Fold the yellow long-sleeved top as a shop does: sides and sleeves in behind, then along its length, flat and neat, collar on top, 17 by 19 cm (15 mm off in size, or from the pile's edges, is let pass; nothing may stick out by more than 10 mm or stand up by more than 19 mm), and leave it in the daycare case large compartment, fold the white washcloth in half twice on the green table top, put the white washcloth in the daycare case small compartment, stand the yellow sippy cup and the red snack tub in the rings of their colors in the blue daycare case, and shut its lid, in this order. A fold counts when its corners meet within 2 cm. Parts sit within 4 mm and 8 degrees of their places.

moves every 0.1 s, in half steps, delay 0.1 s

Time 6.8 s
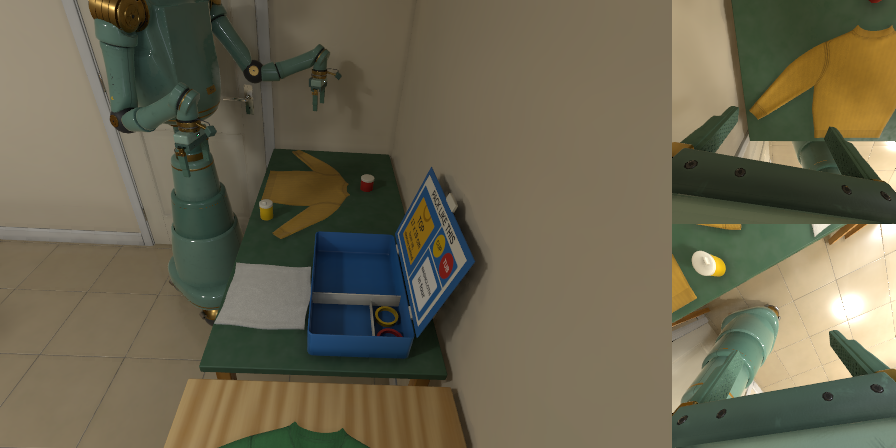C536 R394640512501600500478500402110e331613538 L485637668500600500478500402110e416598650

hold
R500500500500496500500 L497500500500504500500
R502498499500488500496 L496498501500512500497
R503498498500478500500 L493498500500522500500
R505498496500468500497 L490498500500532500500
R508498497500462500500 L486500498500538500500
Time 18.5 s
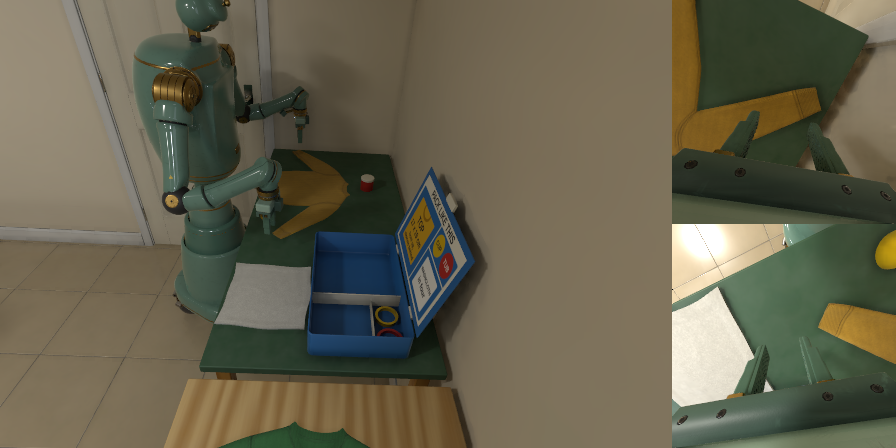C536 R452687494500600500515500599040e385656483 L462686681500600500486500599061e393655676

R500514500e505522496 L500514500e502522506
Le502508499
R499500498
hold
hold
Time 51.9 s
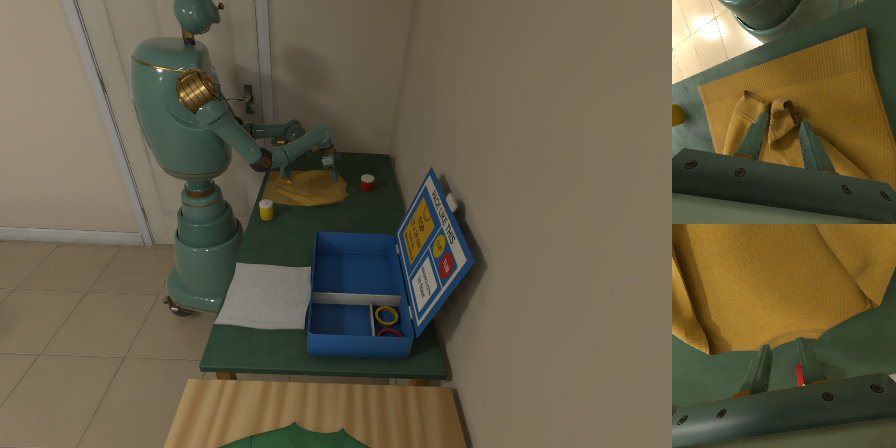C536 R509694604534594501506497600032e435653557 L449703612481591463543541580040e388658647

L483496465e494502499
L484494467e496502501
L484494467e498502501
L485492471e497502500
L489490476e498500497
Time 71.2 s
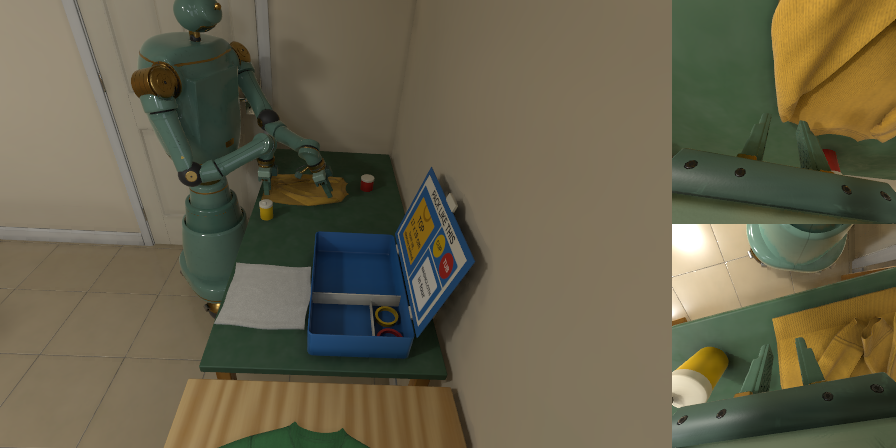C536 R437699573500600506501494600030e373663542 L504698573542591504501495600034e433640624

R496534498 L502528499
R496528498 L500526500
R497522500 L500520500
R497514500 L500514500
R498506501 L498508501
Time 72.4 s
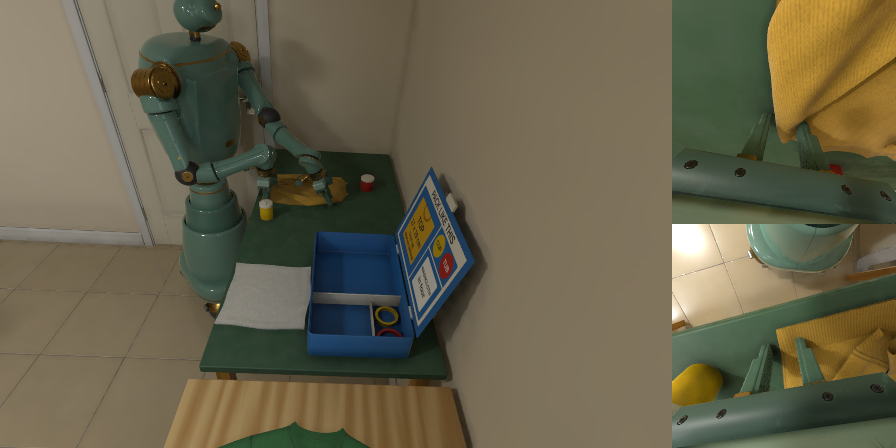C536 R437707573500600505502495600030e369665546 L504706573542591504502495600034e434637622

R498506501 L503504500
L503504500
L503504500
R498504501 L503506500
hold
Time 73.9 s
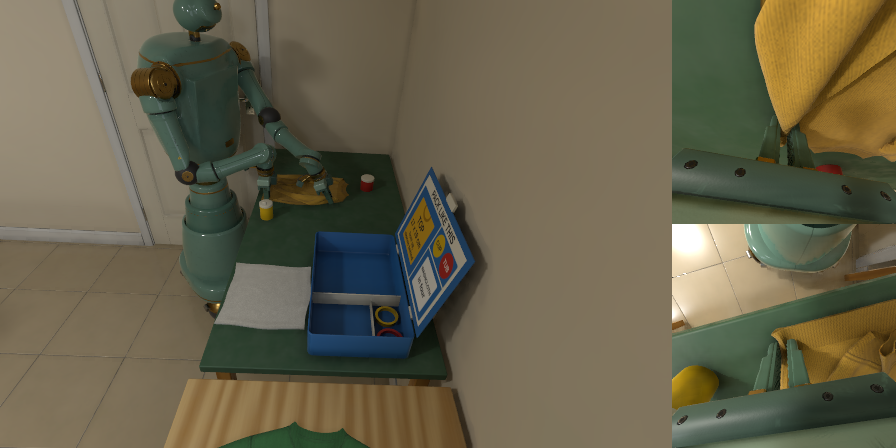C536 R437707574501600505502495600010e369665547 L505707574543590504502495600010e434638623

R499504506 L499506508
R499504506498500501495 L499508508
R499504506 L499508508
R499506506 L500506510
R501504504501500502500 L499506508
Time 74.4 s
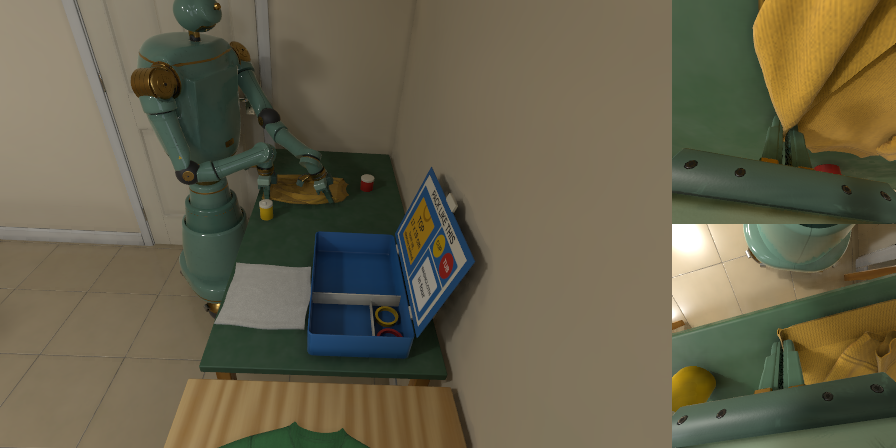C536 R437707575501600505502495600002e369665548 L505707575543590504502494600005e434639624

R500504503
L498508504
hold
hold
R498500501497500500500 L499504506497498502500
R498494501496500501500 L499498506494498502500
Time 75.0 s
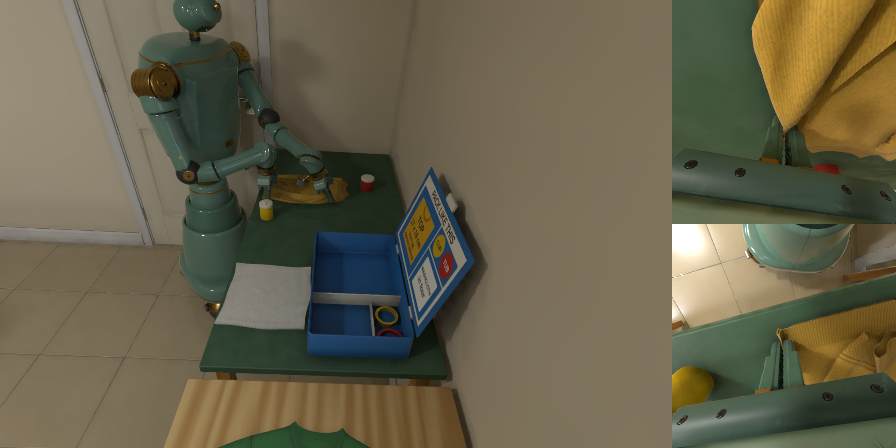C536 R437707576500600505502495600002e369665548 L505707576543590504502495600005e433640625

R500486503491500502500 L499490506491498502500
R501480504488500501500 L501482504488500501500
R499478506487500500500 L499478506488500501500
R499478506487500500500 L499478506487500500500
R502480509488500501500 L499480508487498500500
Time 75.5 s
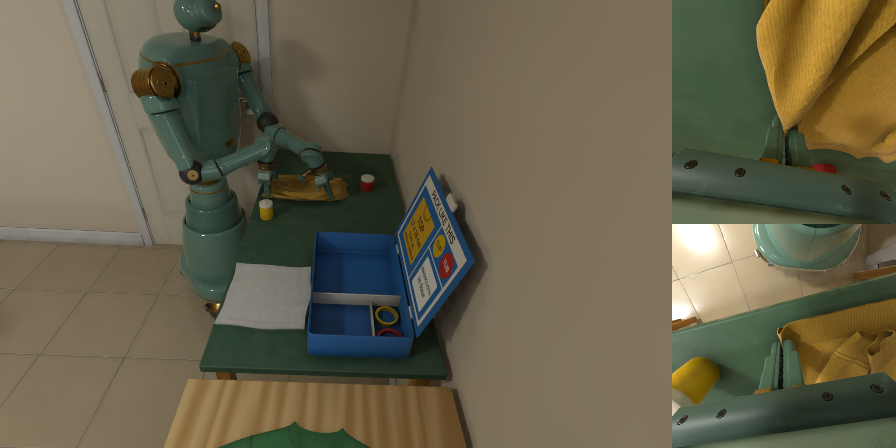C536 R437702577500600495502505600002e374664545 L505702577542591495501505600005e430646630

R501480512488500501500 L500482513490500500500
R499482516490500500500 L501484514490500500500
R499484516490500500500 L499484516490500500500
R501488517488500501500 L498488517488500501500
R501492517488500501500 L499492516487500500500
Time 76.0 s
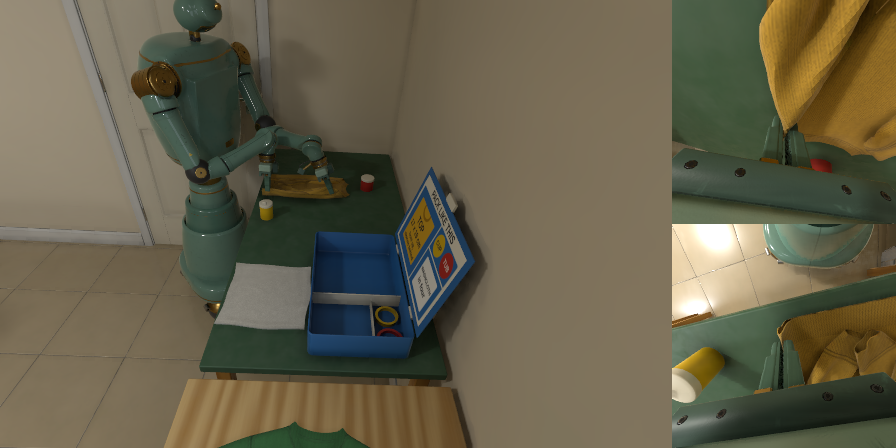C536 R437698581500599485502515599002e382661544 L505698581541590486501515599005e427651635

R500494520488500501500 L502496519487500500500
R500494520487500500500 L500496520487500500500
R500496520487500500500 L500494520487500500500
R500498520488500501500 L500498520488500501500
R500500520490500500500 L500500520490500500500
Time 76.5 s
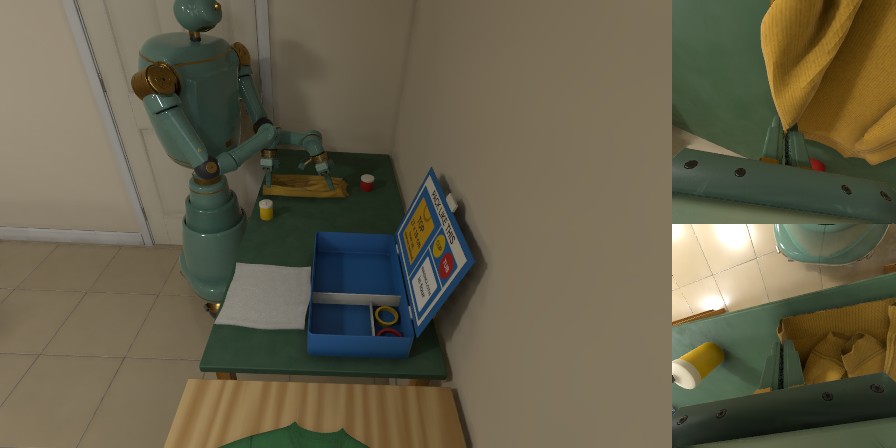C536 R437697586499597474502526597002e390657546 L506697586541588476501526597005e424656641

R499502521490500500500 L499502518490498500500
R499504518490500500500 L499506518490498500500
R499508518490500500500 L499510518490500500500
R501510517490500500500 L499512518490500500500
R499512518490500500500 L499512518490500500500
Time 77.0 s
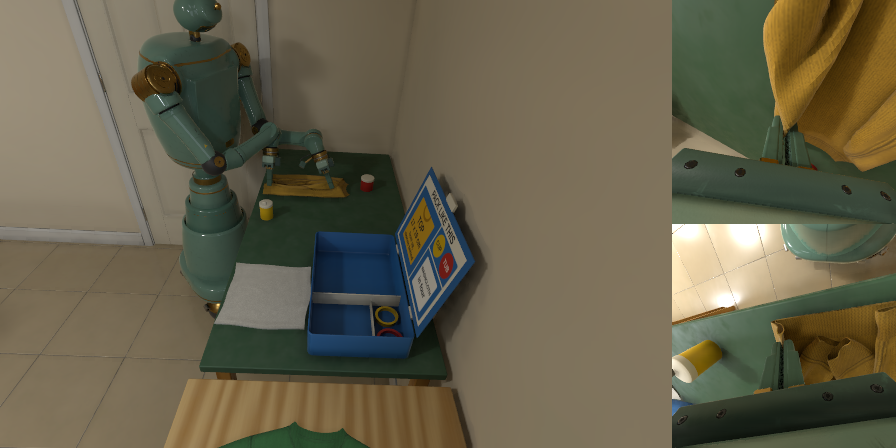C536 R437699591499593465502535593002e394655552 L505700591541585468501535594005e420659645

R499514516493500500500 L499510516492500499500e495508519
R497516515494500499500 L500510513494500499500
R499516511 L499510511494500499500
R499514511496498498500 L500510510
R500512507 L500508507497500500500
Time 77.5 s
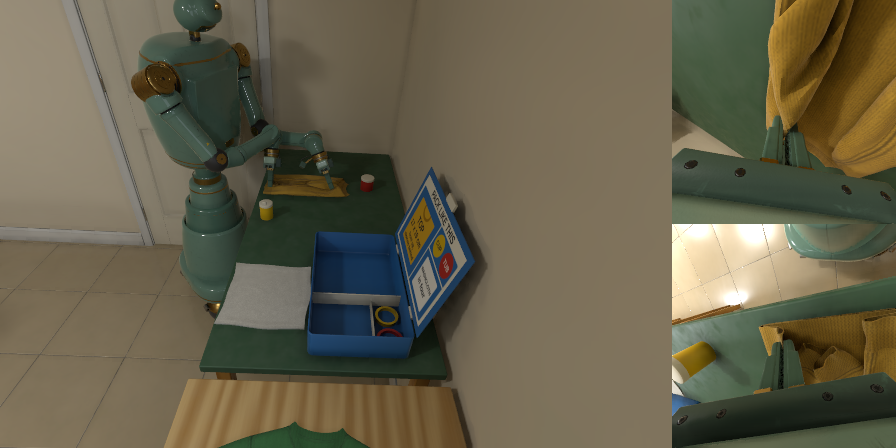C536 R437703594499592461502539592002e392656558 L505702594542583464501539592005e419660648

R499508506497500500500 L499506506497500500500
hold
hold
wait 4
R499500498
hold
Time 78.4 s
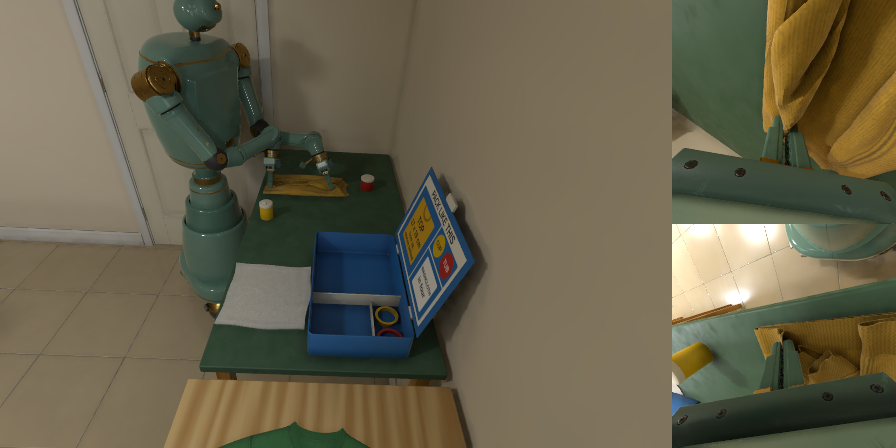C536 R437704595499592460502540591002e392656560 L505703595542583463501540591005e418661649

hold
R500500500
hold
L501498494
R499500498 L500496490
L500496487
R500500497 L499496488500502500500e509498505
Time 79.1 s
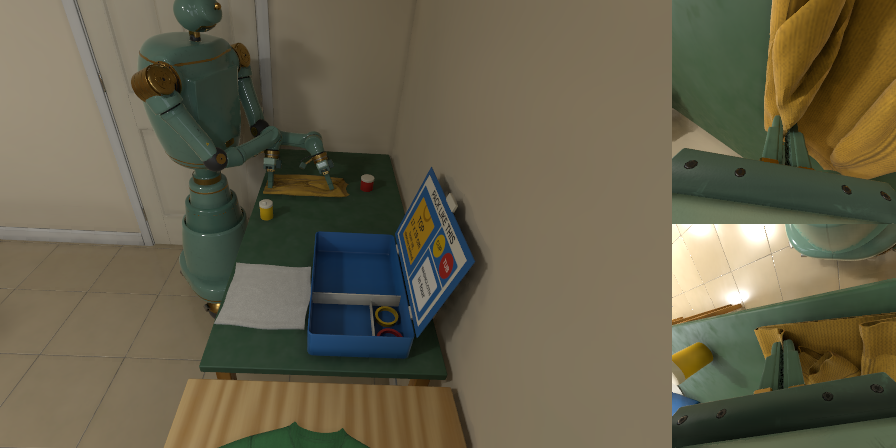C536 R437704595499592460502540591002e391657560 L506703593542583463501541591005e418660648

R500500497 L500496490e513500510
L501496492e512500509
L500496493e508498504
hold
hold
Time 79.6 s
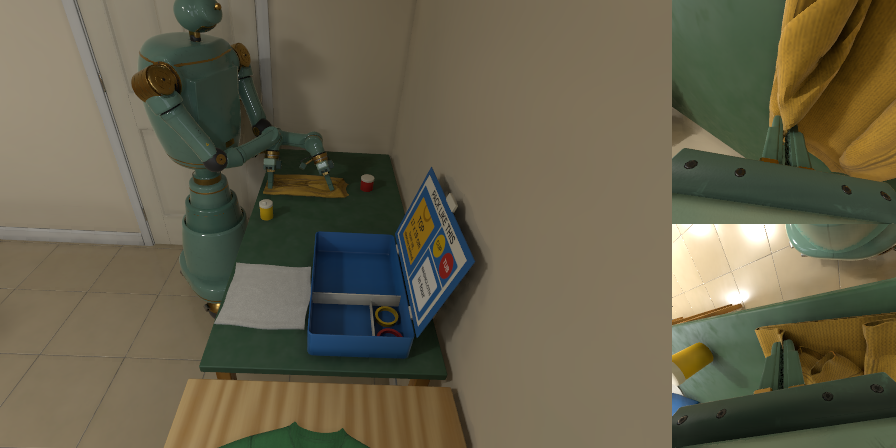C536 R437704594499592460502540591002e391657560 L506702591541583463502540591005e421660649

hold
L500500500
R498500501500500500510 L500500500502500499503
R500498503504500499505 L500498503504500499500
R499494506510500500504 L499498506510500500510e501498489
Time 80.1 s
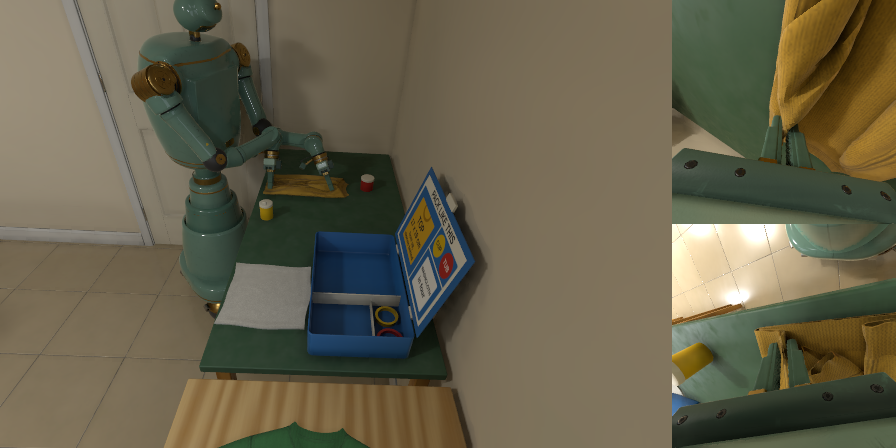C536 R437704595500592461502539592005e391657560 L506702591542583464502539592007e421660649

R499492508518500501500 L500498510518500501500
R499494511523500500507 L500498513524500499508
R498496514527500499500 L501498517526500498500
R496496518527500499500 L499498521524500499500
R497496522526500498500 L499498526526500501500
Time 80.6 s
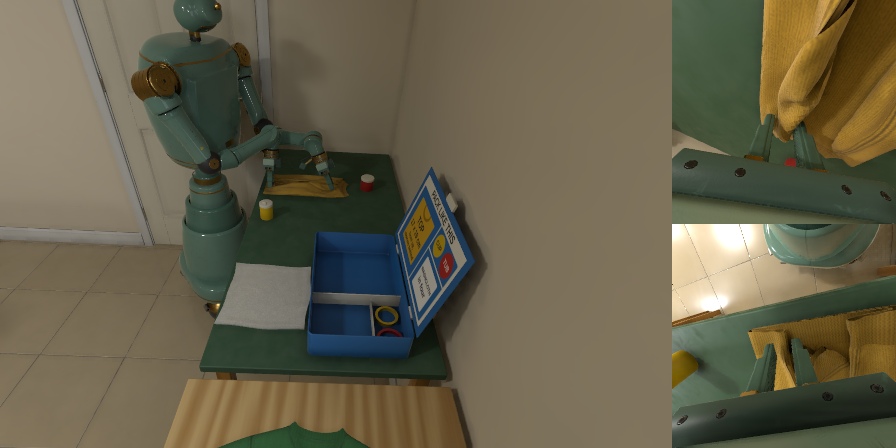C536 R437703598499598480502520598021e384661559 L506702595542588480502521598025e423658648

R498494524524500499504 L501496527526500501500
R499492521520500500500e484506505 L501494527521500501500
R498490514516500501500 L499492528517500502503
R498488507510500500500 L499488526510500503500
R500486503 L500484523505500504500
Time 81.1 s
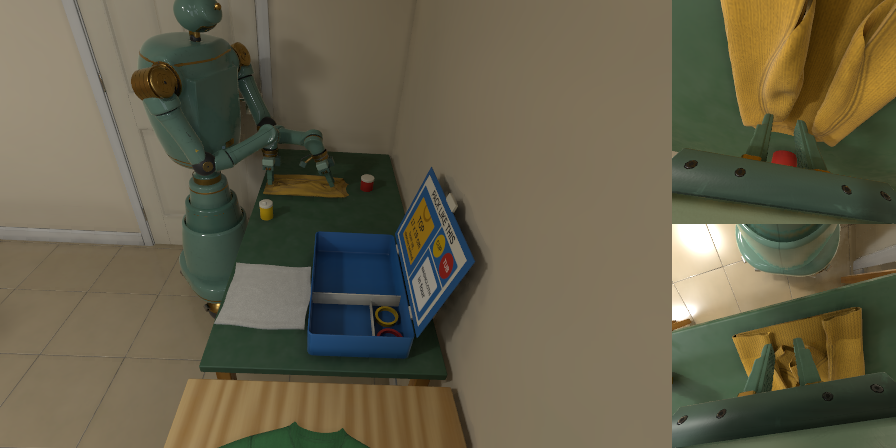C536 R436701602500600497502503600025e380662561 L506700602541591495502504600028e426657649

R501484502503500500500 L499482518504500505500
R500482500503500500503 L501480517505500504500
R498480501 L499478516505500504500
R498480501502500499500 L500478513
R501484502 L500482510502500503500
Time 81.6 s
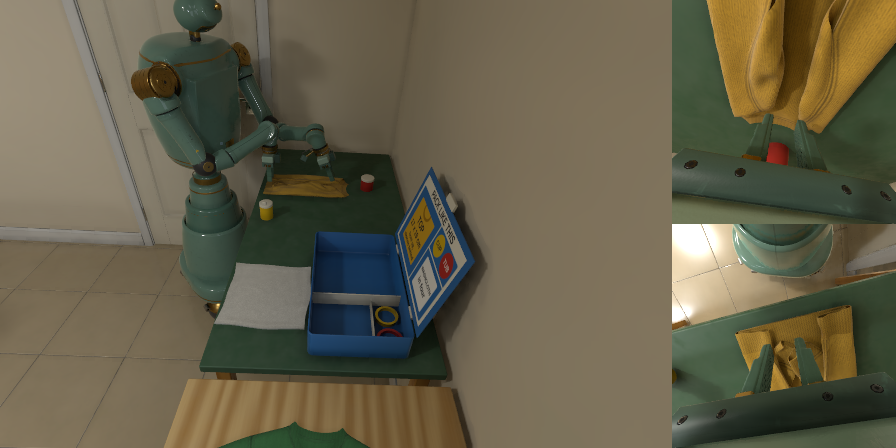C536 R436696602500600499502501600028e382662559 L506695606538592499502501600028e429657652

R500490500 L500488507502500503500
R500494500 L500492503
hold
hold
hold
R504498495503506500500 L498498507498496501500
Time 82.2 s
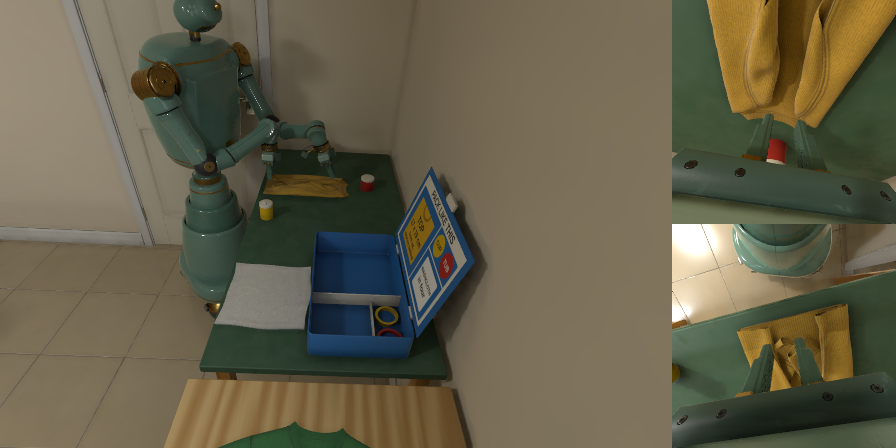C536 R436695602500600499502501600028e383661558 L506693607537593500502500600028e430656653

R510496490503514500503 L495496514496492501500
R515496483503524500500 L493494523492488503500
R520496480501532502500 L490494530491486505503
R524496479503536500500 L490494536489484506500
R527494482503534500500 L491492535491484505500e492508526
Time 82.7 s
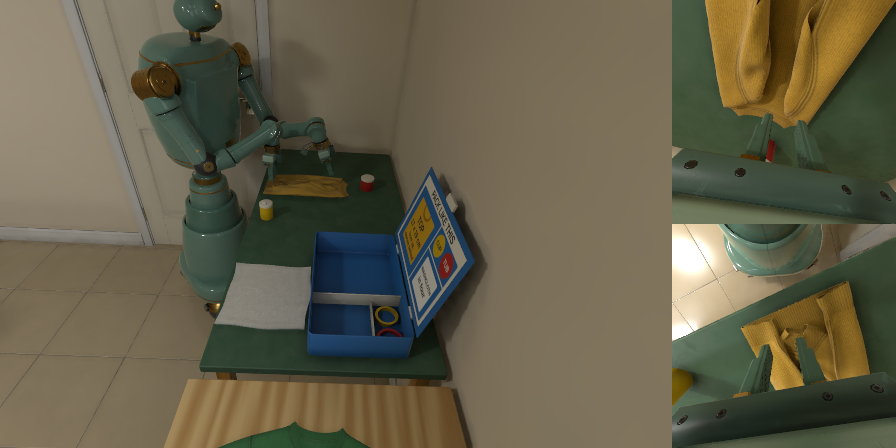C536 R441694598499600502524498597031e383661559 L504692613535594497491507599031e428658656

R527496482503534500500 L490492533491482505500e492508526
R528498484503536500504 L490494533491482505500
R527498486503536500500e513494507 L490496533489482506500
R530498487501534502500e519490498 L492494532488484504500
R533498490503534500500e522490499 L492494532489484506500
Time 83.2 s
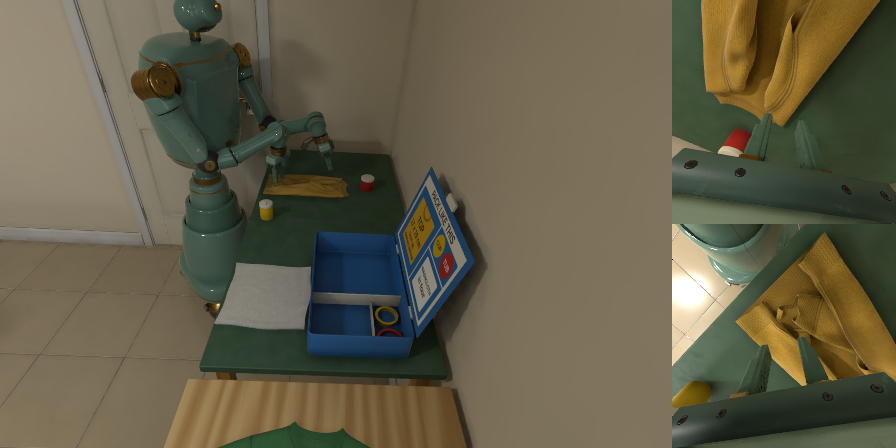C536 R448693594499600505553496585035e386660561 L502690622532594493476516596031e425660662

R531498491503532500500e518490501 L492496532491484505500
R521498494502522499500e515492491 L496498521
Re513494477 L498500507498496501500
R503500498500504500500 L497500502498496501503
R513500497501514502500 L495496514495490504500
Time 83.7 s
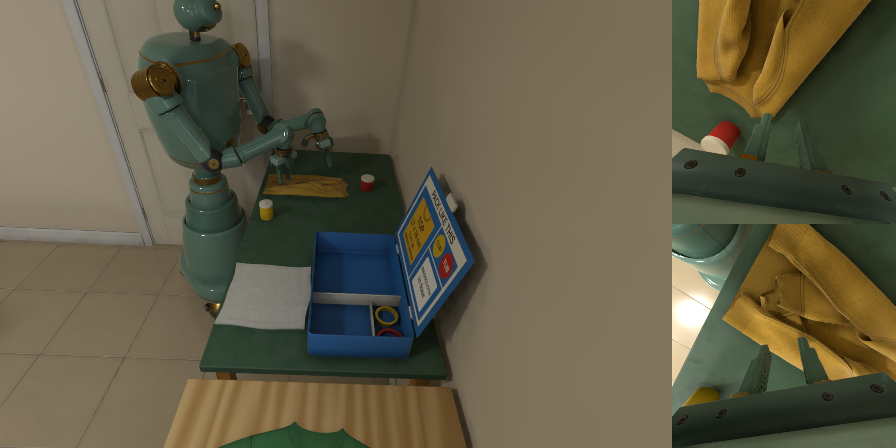C536 R453693592499600507567495574035e389658559 L500690626530595491467520592034e423661664

R523500497501524502500 L494496522492486506500
R517500499501518502500e514492502 L496498518495488504500
R507498500e513494480
R506498498500506500503e511496481 L497498502498498501500
R519500498501518502500e512494509 L495498514495490504500
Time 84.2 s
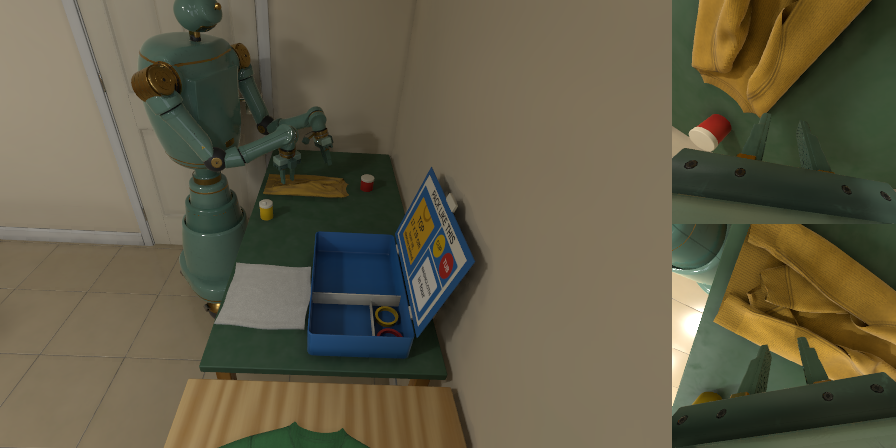C536 R457693592499600508575495566035e393656558 L500690629528595489460522589034e422662665

R526502501501524502500e511490521 L494498525492484506500
R518502501501516502500e512492506 L496498518
Re511494484
R506500498502506499500 L498498504498496501500
R521500501503518500500 L497498515494488505500
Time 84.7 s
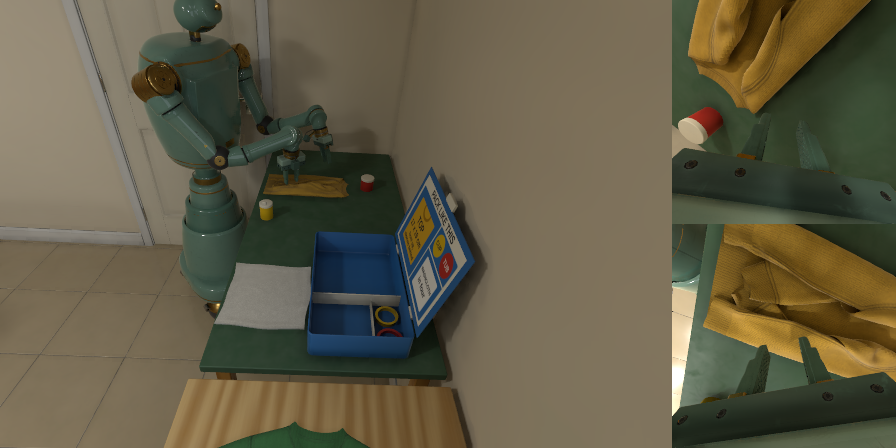C536 R461694592499600509583496556038e396654559 L499689633527596488452524584034e422662667

R525504503502524503500 L494498522492486506500
R518502504501516502500e514488502 L497498515495490504500
Re511492479
R509500498500508500500 L496498505498496501500
R524504502501520502500 L493498518494488505500
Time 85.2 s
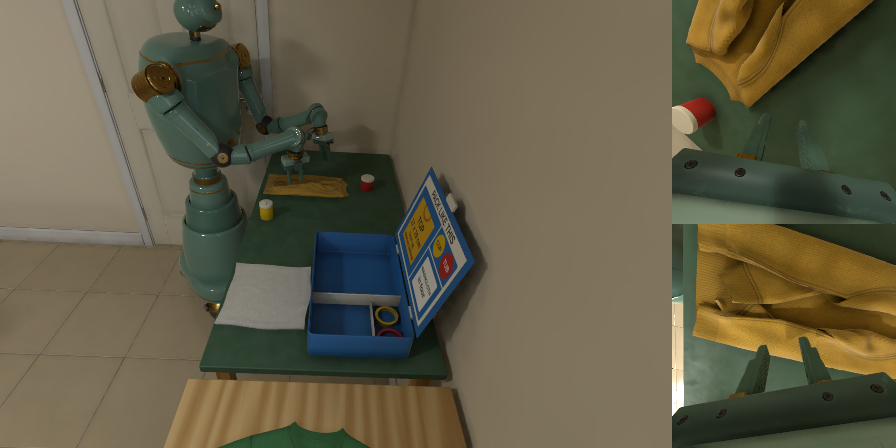C536 R465695592499599510590496544038e399652560 L498689636525596486445526579034e421662667

R528504506501524502500 L494498522492486506500
R516502505e512490503 L497500515495490504500
R504498499500504500500e511494481
R510500500500508500500e513492487 L498498504498496501500
R526506505501522502500e520482513 L496498518494488505500
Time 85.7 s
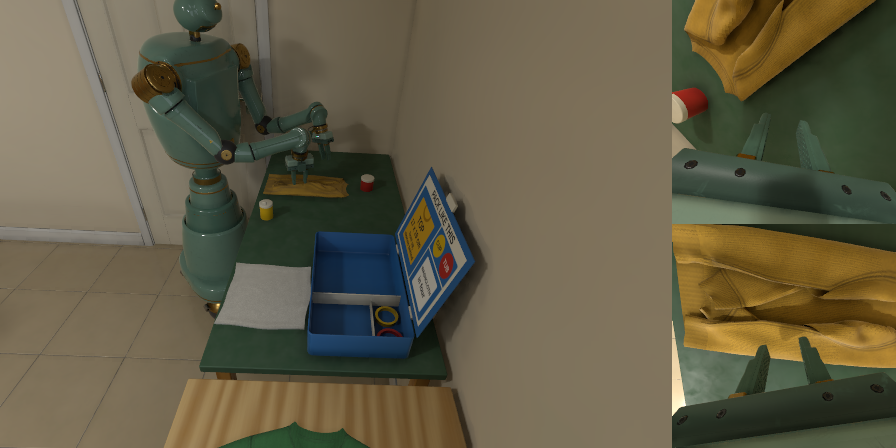C536 R470695593499599511594497533038e403649561 L497689639523596484438527573034e420663668

R539506511504530502503e526472528 L495498526490482507500
R540506512504530502500e529468525 L494498528490480507500
R535506509501526502500e529470515 L494498522492484506503e495502496
R525506506501520502500e522476509 L497500515495488504500e498502497
R515502503500512500500e514484505 L497500510497494502500e499500498
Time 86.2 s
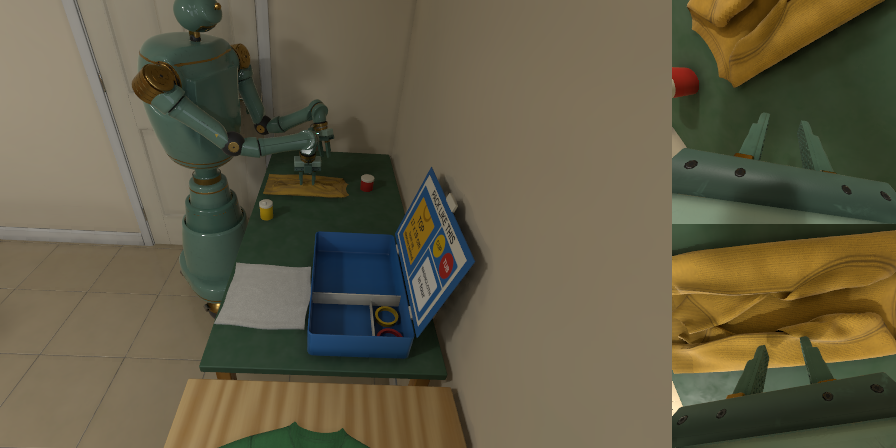C536 R479697595499599513600499510041e410641566 L496689645521596480427529561037e418663669

hold
R501498502 L498498501
hold
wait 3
R497502500
R497506500
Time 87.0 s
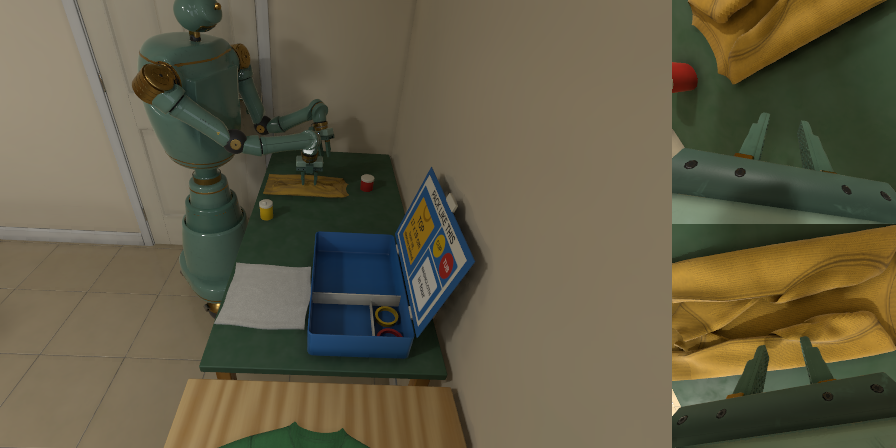C536 R480697596500599513600499508041e410640566 L496689646520596479426529561037e418663669

R500510500
R500510500
R500510500
R498512501
R498512501502500499497
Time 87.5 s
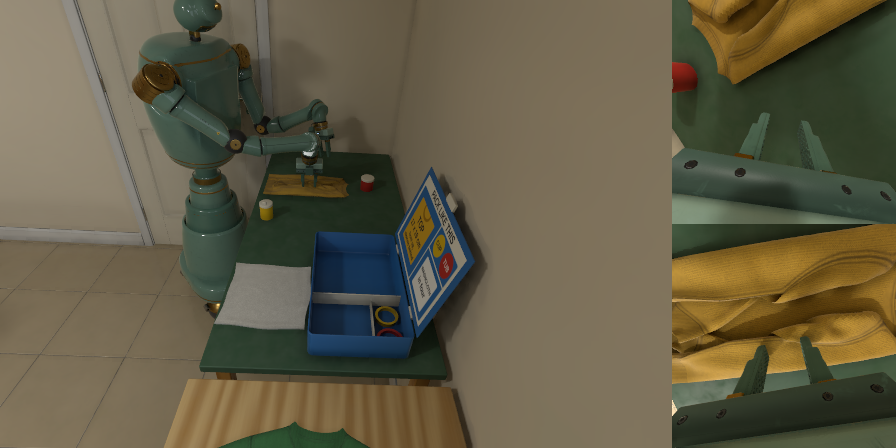C536 R480700596500599513600499508041e410640567 L496689646520596479426529561037e418663669

R497512500e502500493
R499510498500500500500e504498492
R500510497e505496496
R500510500
R498510501
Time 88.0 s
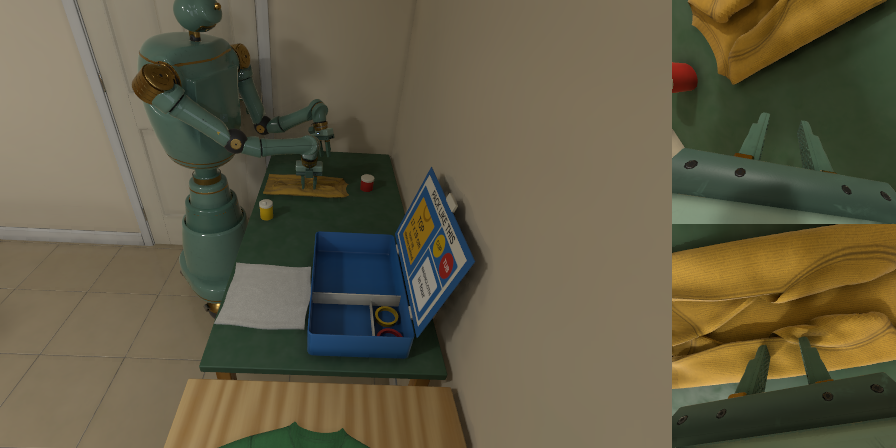C536 R480703596500599513600499508038e411640566 L496689646520596479426529561037e418663669

R498508501
R500504500500500500503
R500502500500500500503
hold
R497502500500500500497
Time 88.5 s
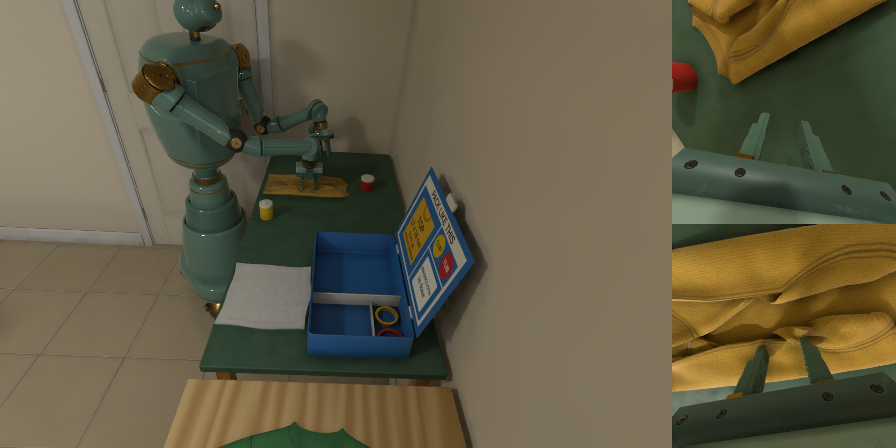C536 R480704596500599513600499508041e411639567 L496689646520596479426529561037e418663669

hold
R499502498
hold
hold
R500488500
R500474500503502500503
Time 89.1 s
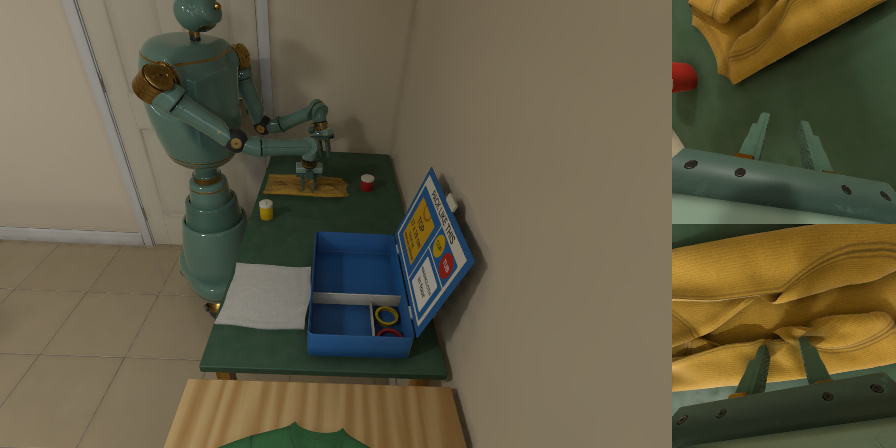C536 R480704596500599514600499508038e411640567 L496689646520596479426529561037e418663669

R502462496507502500500e492510496
R501456492507500500497e490512497
R506458485508500497500e491510495
R509466478506502495500
R514472466507502492500
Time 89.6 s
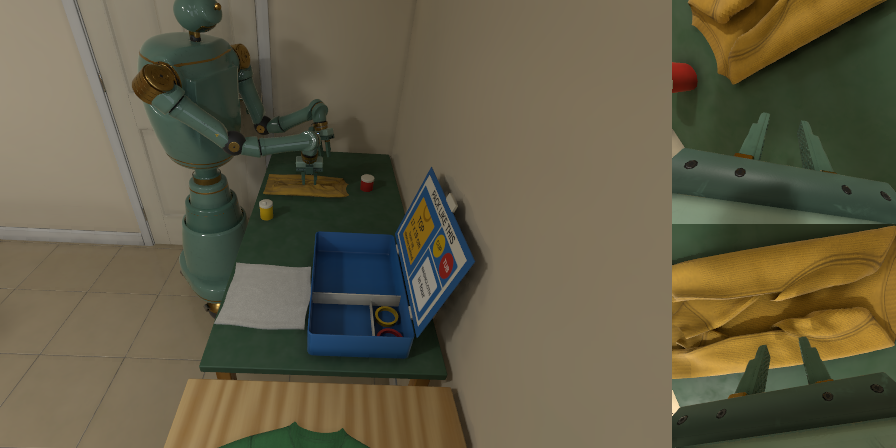C536 R481694593502598519600497507038e409642565 L496689646520596479426529561037e418663669

R518476458507502492500
R520482454507502492500
R517486454507502492503e502502486
R515492461
R509496473503500498500
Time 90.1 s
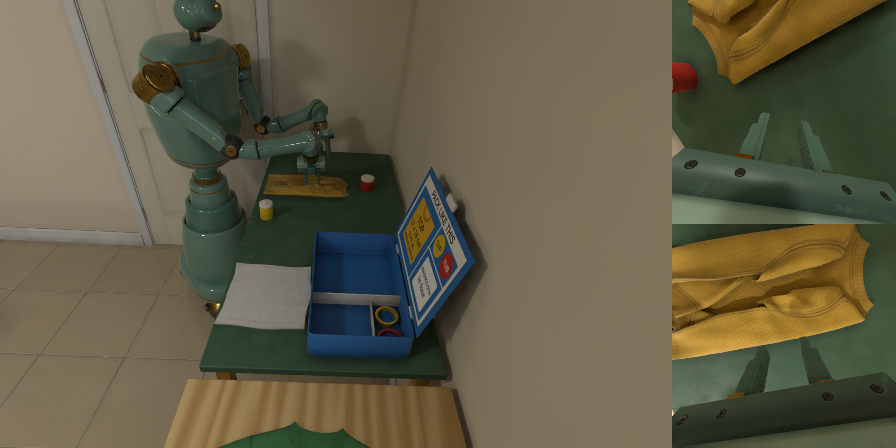C536 R485690582508596525599490505041e409643559 L496689646520596479426529561037e418663669

R506498485
R501500494
hold
hold
L499500498
R498500497500502500500 L499500496 B501500502
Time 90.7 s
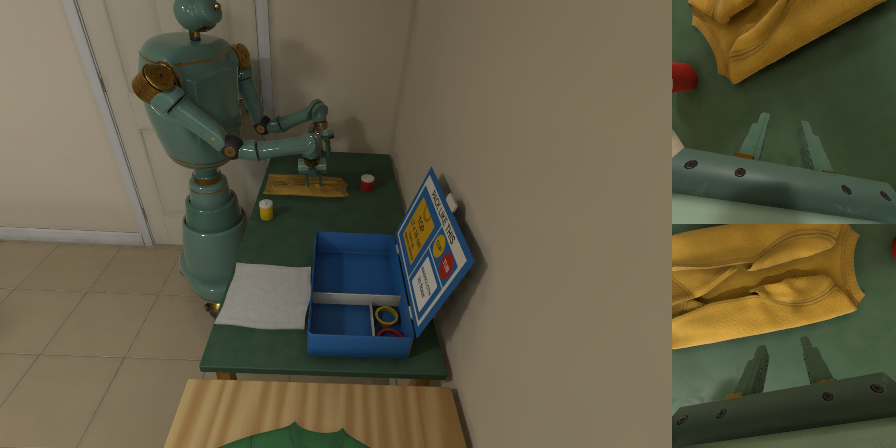C536 R486689580509596526599490505041e409643558 L496689646520596479426529561037e418663669

R495500494 L500498493 B502499505
R491500492500504500500 L500498490500502500500 B502499507
R489500489500504500500 L497500487500504500500 B503498510
R486498485500504500500 L495500484500506500500 B504498512
R484498482500506500500 L497498480500506500500 B505497515
